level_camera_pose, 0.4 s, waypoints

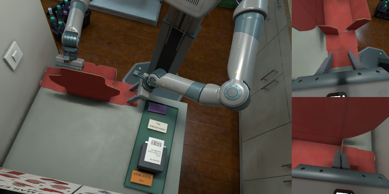R -252 1040 537, -9 85 -52, -99 0 16, 3. L 75 1041 509, -41 91 6, 15 0 99, 62. Base. Camera 1909, 14 89 43, 99 -15 0
R437760384491585448401500516003 L519760377459591506515500599062 B500500500

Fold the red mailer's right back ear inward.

R437764384492587451401500516000 L527758385450587506514502599069 B500499500
